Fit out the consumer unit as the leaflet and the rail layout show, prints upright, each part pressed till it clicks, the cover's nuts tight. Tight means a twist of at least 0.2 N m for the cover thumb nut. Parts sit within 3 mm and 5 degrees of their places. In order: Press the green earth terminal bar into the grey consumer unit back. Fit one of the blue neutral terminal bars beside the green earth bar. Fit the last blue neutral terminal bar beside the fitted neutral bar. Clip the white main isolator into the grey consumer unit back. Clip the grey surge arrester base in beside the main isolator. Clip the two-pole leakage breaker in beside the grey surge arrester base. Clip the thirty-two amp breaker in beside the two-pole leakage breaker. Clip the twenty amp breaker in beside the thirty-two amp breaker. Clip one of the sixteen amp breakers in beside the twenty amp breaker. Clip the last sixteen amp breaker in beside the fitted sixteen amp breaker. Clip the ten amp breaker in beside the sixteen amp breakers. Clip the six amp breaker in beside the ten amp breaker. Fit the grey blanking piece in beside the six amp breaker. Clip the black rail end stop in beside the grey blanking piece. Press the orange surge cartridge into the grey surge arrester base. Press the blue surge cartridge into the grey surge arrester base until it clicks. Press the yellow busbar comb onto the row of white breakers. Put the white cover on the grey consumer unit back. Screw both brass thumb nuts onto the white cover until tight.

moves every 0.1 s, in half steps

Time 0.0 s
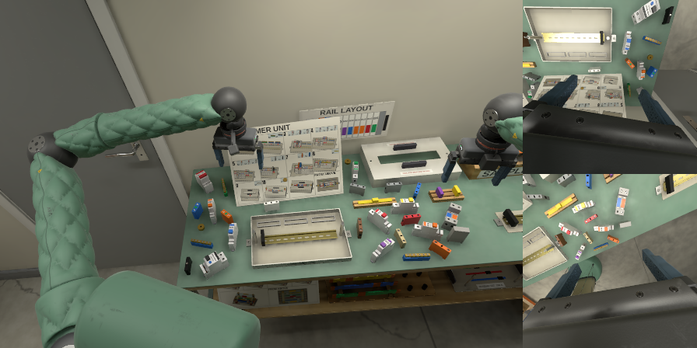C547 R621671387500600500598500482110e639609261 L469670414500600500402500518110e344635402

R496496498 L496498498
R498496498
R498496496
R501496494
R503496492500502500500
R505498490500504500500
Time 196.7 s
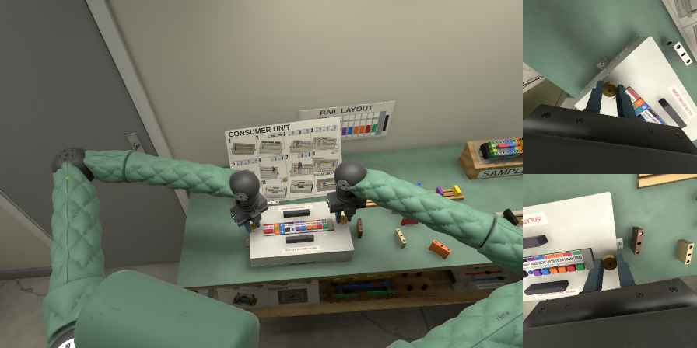C547 R546726398500600500599500512025e641673316 L472726395500600500582500557024e347654407

R498510498 L498510498
R496512498 L498512498
R498512498 L498514498
R498506498 L498508498
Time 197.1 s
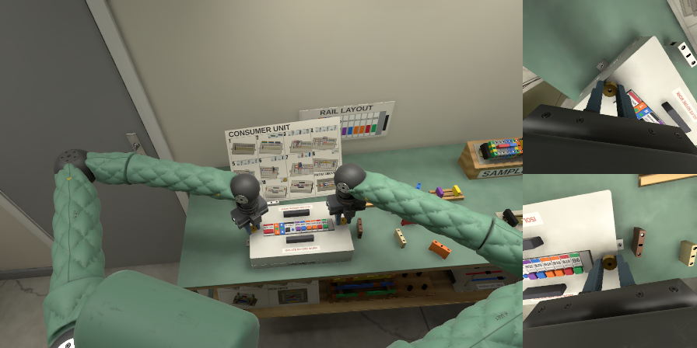C547 R546729398500600500599500512025e641674316 L471729395500600500582500557023e347656408

hold
hold
R496502498500544500500 L500502498500546500500
R496502498500590500500 L500502498500592500500e506508503
R496502500500608500500 L500502498500610500500
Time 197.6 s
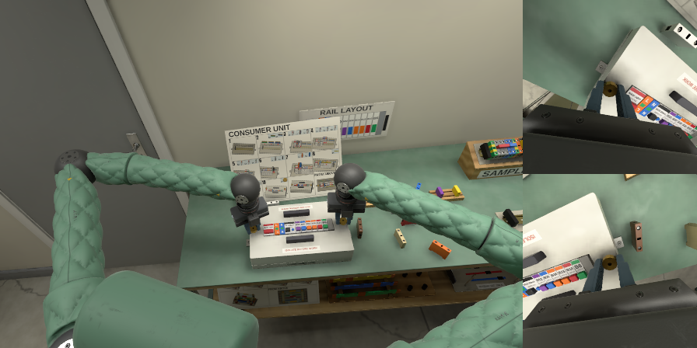C547 R546729398500600500598500481025e641675316 L471729395500600500596500528023e348656408

R496502500502610500500e495504510 L500502498500610500500
R496502500502610500500 L500502498500610500500e506508503
R496502500500612500500 L502502498500614498500
R496502500500612500500 L502502498498614500500
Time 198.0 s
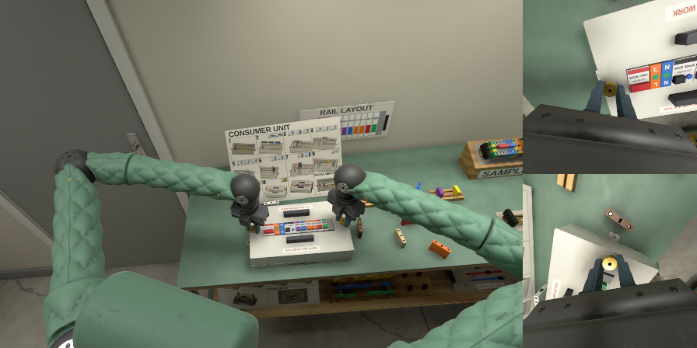C547 R546729398500600500555500416025e641674316 L471729395500600500587500450023e348656408

R496502500502612500500 L502502498498614500500e506506503
R498502500502610500500 L502502498500612498500
R498502500500610500500e495504510 L502502498500610498500
R498502500500612500500 L502502496500612498500
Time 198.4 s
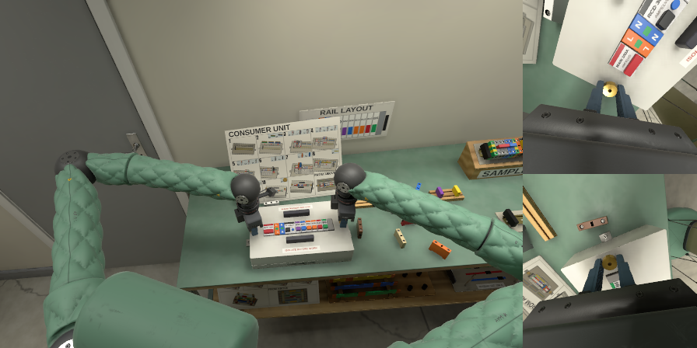C547 R546729398500600499478499403025e641676316 L471729395499600500524500403023e348657408

R498502500502612500500 L502502496500614498500
R498502500500612500500 L502502496498614500500e506508503
R498502500500610500500e495506510 L502502496498612500500
R498502500502612500500 L500502496498614498500
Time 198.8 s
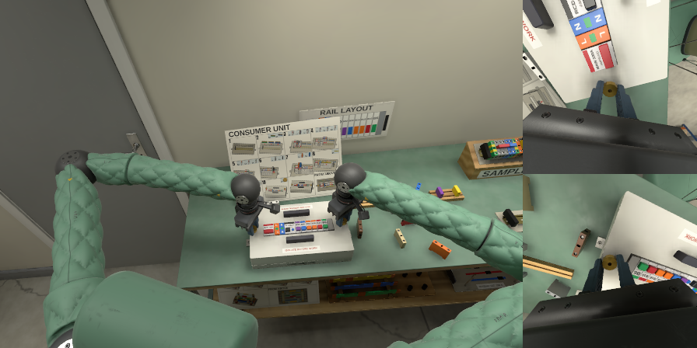C547 R546729398500600500414500449025e641676316 L471729395499600500445500417023e348657408

R498502500500612500500 L500502496498614498500
R498502500500610500500e495506510 L500502496500612500500e504510502
R498502500500610498500 L500502496500612500500
R500502500500610498500 L500502496498612500500e502508502
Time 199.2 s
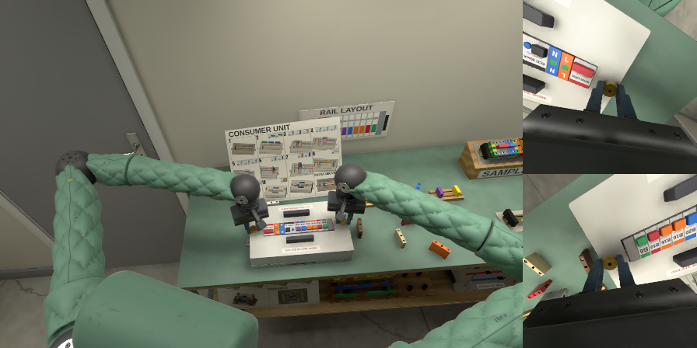C547 R546729398500600500404500527025e641677316 L471729395500600501401500484023e347658408

R498502498500610500500 L500502496498612500500
R498502498500612500500 L498502496498612500500e506506501
R498502498500612500500e497508506 L498502496498612500500
R498502498500612500500 L498502496500614500500
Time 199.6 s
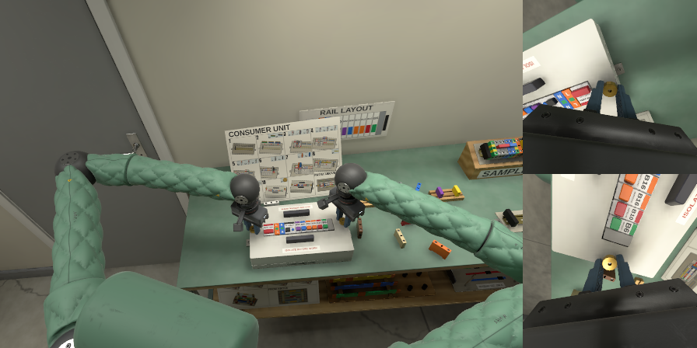C547 R546729398500600500454500589025e641678315 L471729395500600500421500561023e347657408

R498502498500610500500e497502506 L498502496500612500500
R498502498500610500500 L498502496500612500500
R498502498500602500510 L498502498500604500511
R498502498500566500500 L498502498500566502500
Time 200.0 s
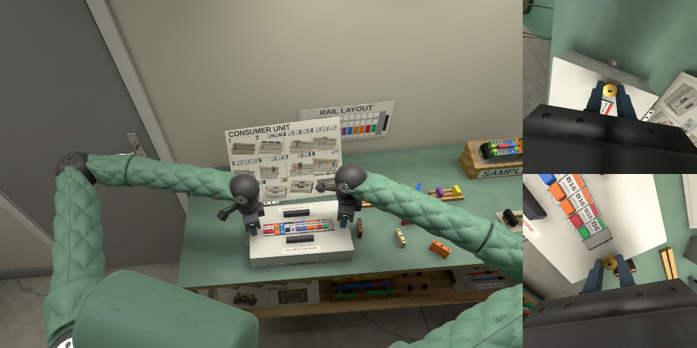C547 R546729398500600500530500595025e641678315 L471729395500600500489500599023e347659408

L498502498500524500500
R498500500500504500500
R496494498500494500500 L496496498500494500500
R494492497500456500500e497494510 L498494496500456500500e506496503
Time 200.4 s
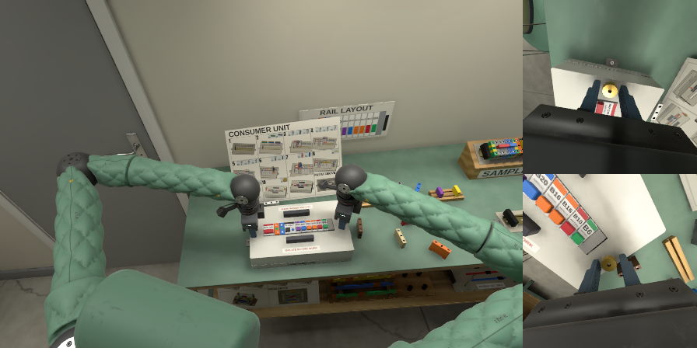C547 R547730398500600500540500592035e641679315 L471730395500600500499500600034e347659408

R496490500500416500500e495496512 L500492496500414500500
R498492500500396498500e497496510 L500494498500396500500
R498498498500390500500 L498498500500390500500
R496498498500392500500 L498498500500392500500
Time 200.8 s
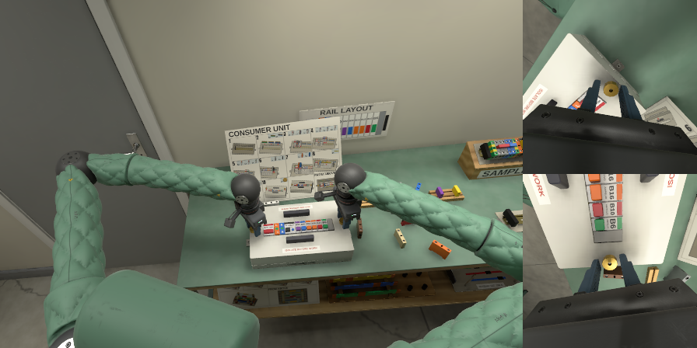C547 R546729398500600500469500595035e641677316 L472729395500600500433500574034e347658408

R498496500500392500500 L498498498500392500500e502504502
R498496500500390500500 L498498498500390500500
R498498498502392500500 L498498498500392500500e504502502
R496498498502392500500 L496498498500392500500
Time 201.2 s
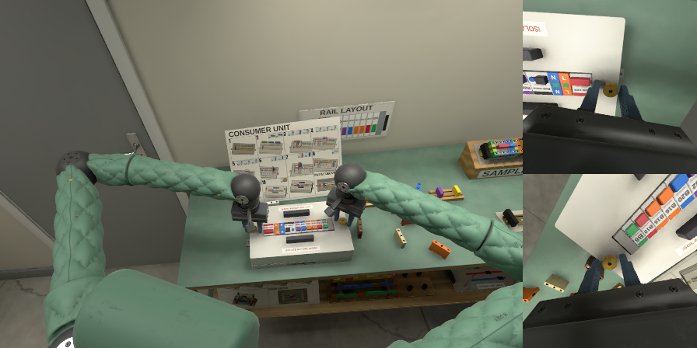C547 R546729398500600500416500554035e641677316 L472729395500600500401500514034e348658408

R498496498500390500500 L498496498502390500500e500500502
R498498498500390500500e495502510 L498498498500390500500
R498498498500390500500 L498498500500390500500
R498496498500392500500e497498508 L496498500500394500500e504498500
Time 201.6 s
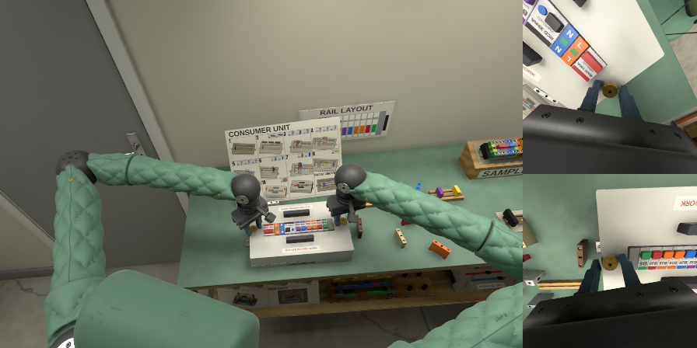C547 R546729398500600500403500476035e641677316 L472729395500600500421500438034e348658408

R496496500500390500500 L498498498502390500500
R498496500500392500500 L498496498502392500500
R498498498500392500500e495500510 L498498498500392498500
R498496498500390500500 L498498500500390498500
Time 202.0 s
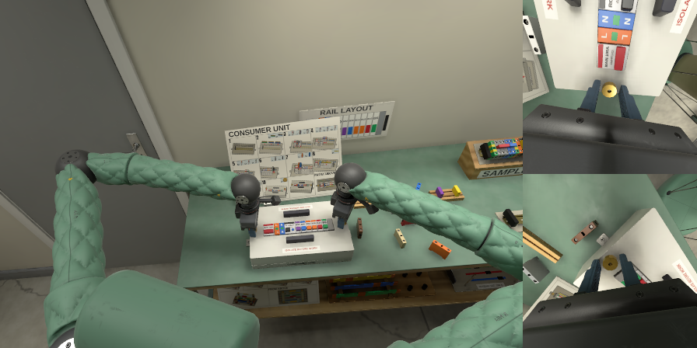C547 R546729398500600500460500408035e641676316 L472729395500600500500500400034e347657408

R496496498500392500500 L496498498500392500500e502502502
R498498498500392500500 L498498498500390500500
R498498498500392500500 L498498498500390500500e508498501
R498498498500392500500e497502508 L498498498500392500500
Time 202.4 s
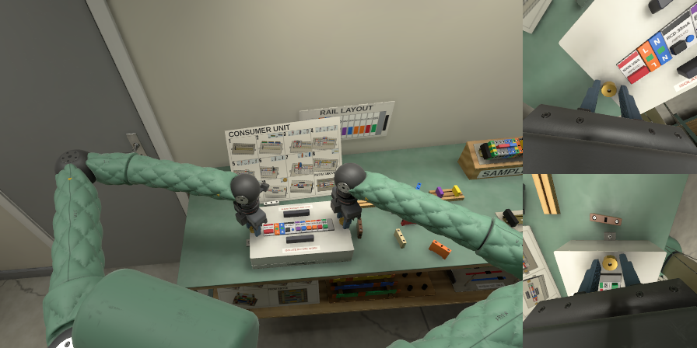C547 R546729398500600500537500407035e641675316 L472729395500600500572500431034e348656408

R498496500500390500500 L498496500500390500500
R498494500500390500500 L498496498500390500500
R496498498500390500500 L498500498500392500500
R496496498500392500500e497500508 L498498498500394500500e504502502
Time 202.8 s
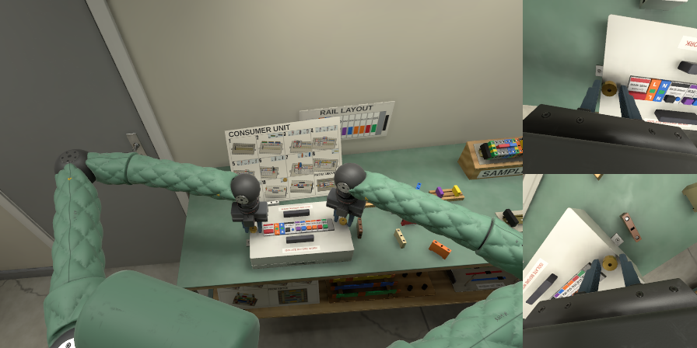C547 R546729398500600500593500462035e641675316 L472729395500600500600500503034e348656408

R498496498500390500500 L498498498500390500500
R498496498500394500465 L498496498500394500466e502500502
R498498498500424500500 L498498498500424500500
R498498500500468500500 L498498500500466500500
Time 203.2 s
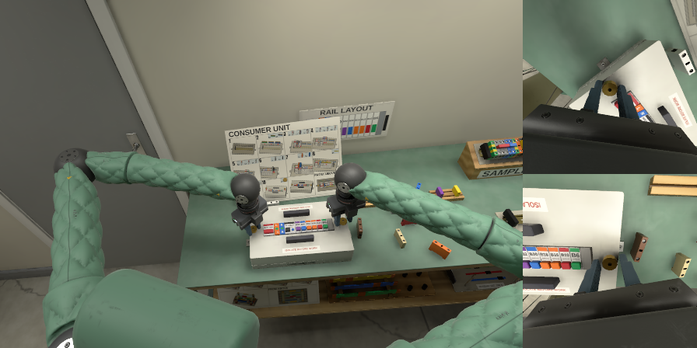C547 R546729398500600500594500533031e641674316 L472729395500600500573500569024e348655408

hold
R498498500
hold
hold
R498498500500544500500 L498498498500546500500
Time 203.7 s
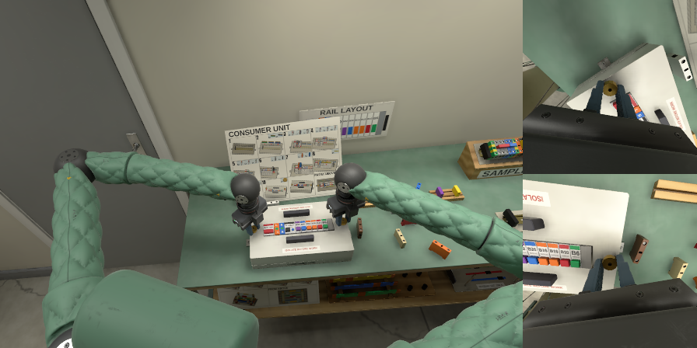C547 R546729398500600500595500533025e641674316 L472729395500600500573500569023e348655408

R498498500500590500500 L498498498500592500500e502508502
R498498500500608500500 L498498500500608500500
R498498500500608500500e497500510 L498498500500608500500e502506502
R498498500500608500500 L500498500500608500500
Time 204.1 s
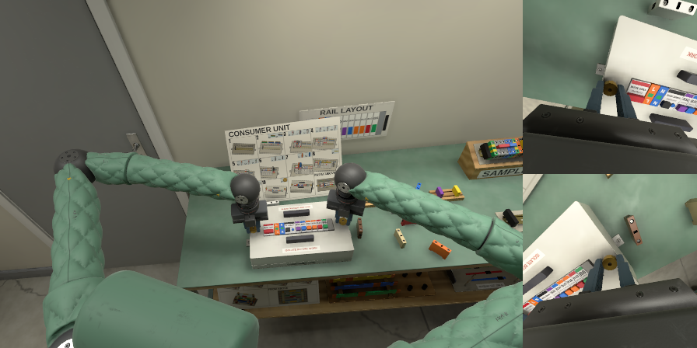C547 R546729398500600500594500466025e641675316 L471729395500600500600500507023e348656408

R498498500500610500500 L500498500500608500500e506504503
R498498500500612500500 L500498500500612500500
R498498500500610500500 L500498500500608500500
R498498500500610498500e495504512 L500498500500610500500e502508502
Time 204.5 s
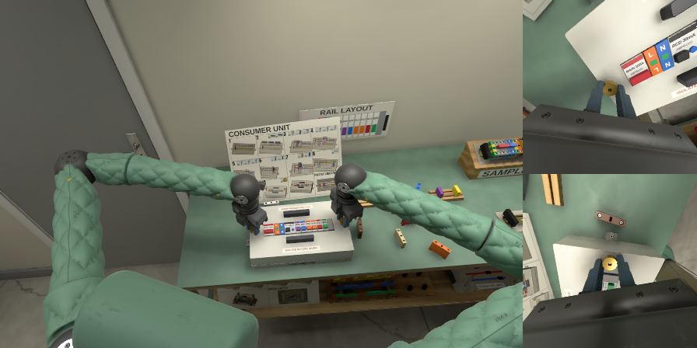C547 R546729398500600500531500405025e641676316 L471729395500600500567500426023e347657408

R498498500500608498500 L502498498500608498500
R498498500500608500500 L502498498500608498500e502506502
R498498500500612500500 L502498498500610500500
R498498500500612500500 L502498498500610500500
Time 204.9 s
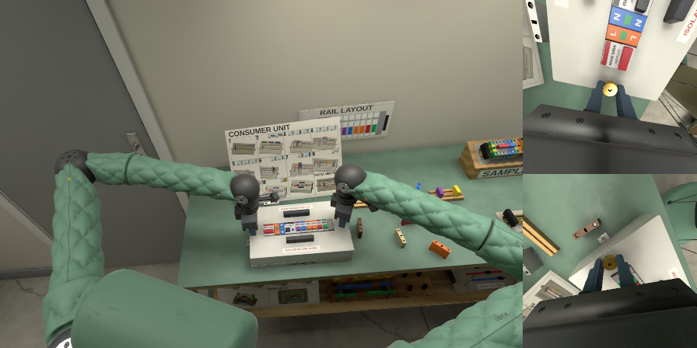C547 R546729398500600500463500407025e641675316 L471729395499600500504500400023e348656408

R498498500500612500500 L502498496500612498500e506508501
R498498500500610500500e497504508 L502498496498612498500
R498498500500612500500 L502498496498612500500
R498498500500610500500 L502498496500610498500
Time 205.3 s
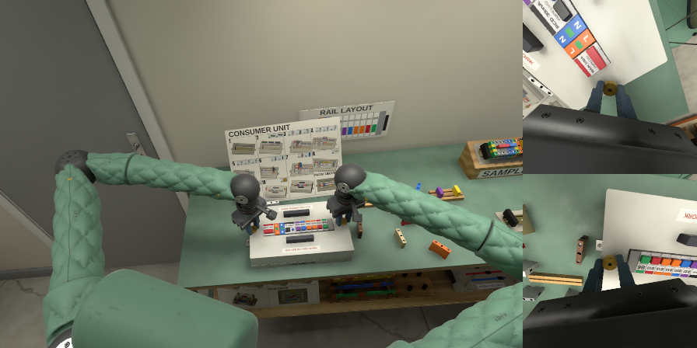C547 R546729398500600500404500473025e641676316 L471729395499600501423500436023e348657408

R498498500500610500500e495504510 L502498496498610498500e504510500
R498498500500610500500 L501498494498610500500
R498498500500610500500 L501498494498610500500
R498498500500610500500 L501498494498610500500e502510502
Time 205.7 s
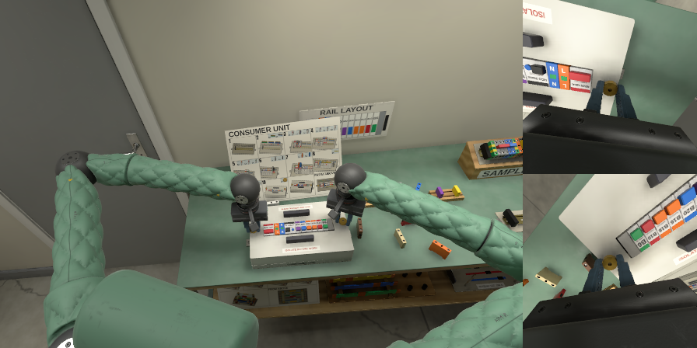C547 R546729398500600500414500550025e641677316 L471729396500600501401500511023e347658408

R498498500500612500500 L501498494498612500500
R498498500500610500500e497502508 L501498494498608500500e502506502
R498498500500610500500 L499498494498608500500
R498498500500610500500 L498498496500610500500e506504501
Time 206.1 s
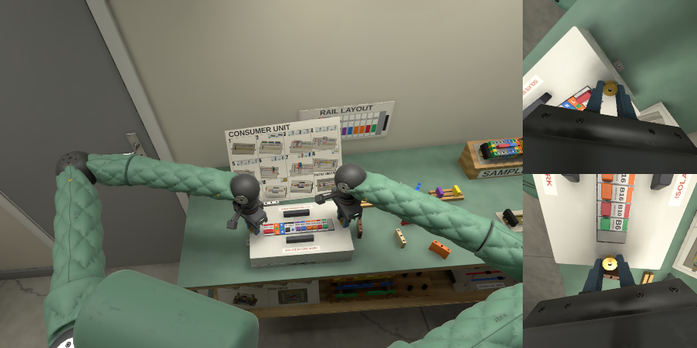C547 R546729398500600500476500597025e641677316 L472729395500600500439500579023e347658408

R498498500500612500500e495506510 L498498496500612502500
R498498500500610500510 L498498496500610502511
R498498500500578500500 L498498496500578500500
R498498500500534500500 L498498498500534500500
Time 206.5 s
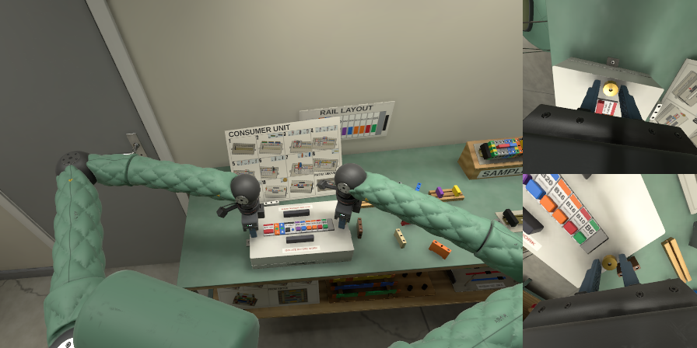C547 R546729398500600500540500592035e641678316 L472729395500600500499500600034e347658408

hold
L496498498
R496496498500468500500 L496498498500468500500
R496496496500424500500 L498498498500424500500
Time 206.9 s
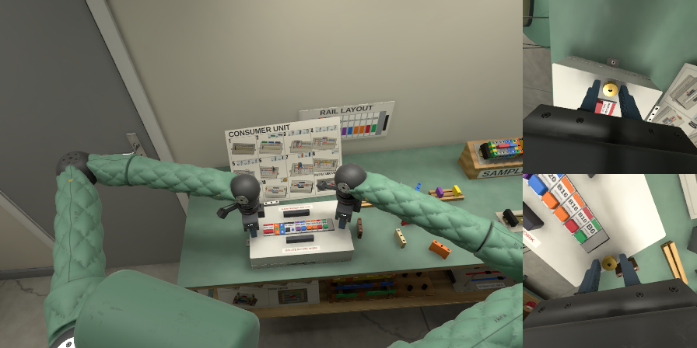C547 R546729398500600500533500595035e641678316 L472729395500600500492500600034e347658408

R498496498500398498500e499498506 L498498498500398500500e504504502
R498496498500394498500 L498498498500392500500
R498496500500390500500 L498496498500390500500e502500502
R498498498500390500500 L498498498500392500500
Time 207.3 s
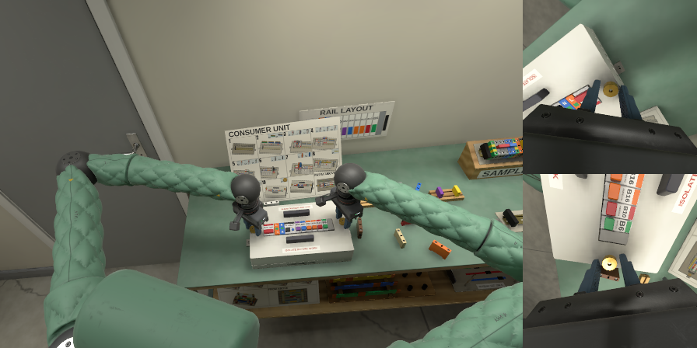C547 R546729398500600500458500591035e641677316 L472729395500600500425500566034e348658408

R498498498500390500500 L498498498500390500500e502500502
R496498498500390500500 L498498498500390500500
R496496500500390500500 L498496500500390500500
R498498498500392500500e497498508 L496498498500392500500e504504500
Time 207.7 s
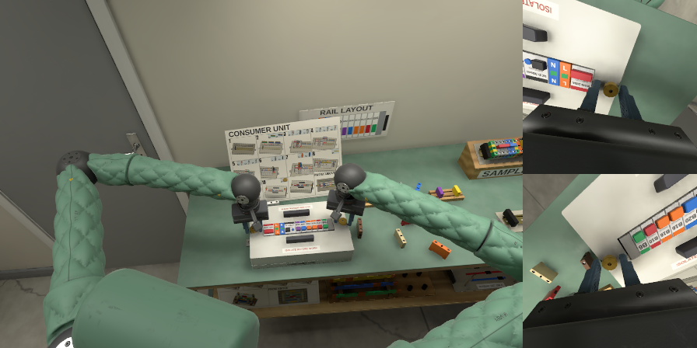C547 R546729398500600500402500522035e641677316 L472729395500600500402500481034e348658408

R498498498500390500500 L496498498500390498500
R498496498500392500500 L498498498502392500500
R498494498500392500500 L498496500500390500500e504500502
R498496500500392500500 L498498498500392500500
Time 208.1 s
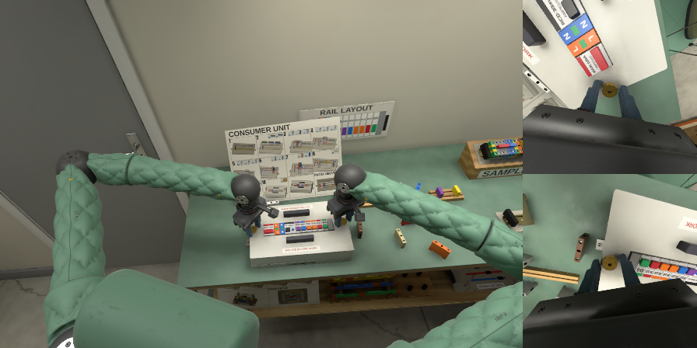C547 R546729398500600500416500446035e641676316 L472729395500600500446500416034e348657408

R498496500500390500500 L498498498500390500500
R496498498500388500500 L498500498500390500500e506502501
R498496498500392500500e497496508 L498496500502392500500
R498496498500392500500 L498496498502392500500
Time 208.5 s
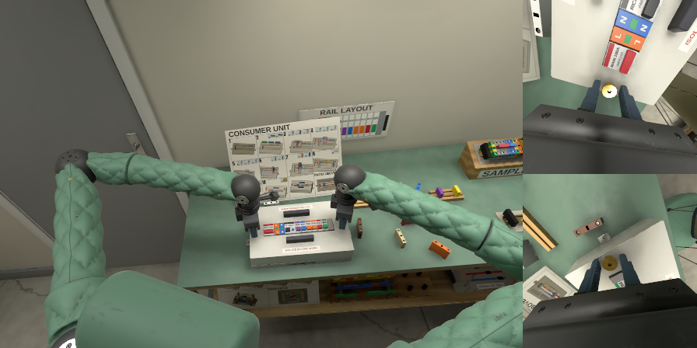C547 R546729398500600500472500404035e641676316 L472730395500600500513500401034e348656408

R498494500500390500500 L498496498500390498500
R496498498500390500500 L496500498500390498500
R498498498500392500500e497500506 L498498500500390500500e504502502
R498498498500390500500 L498496498500390500500
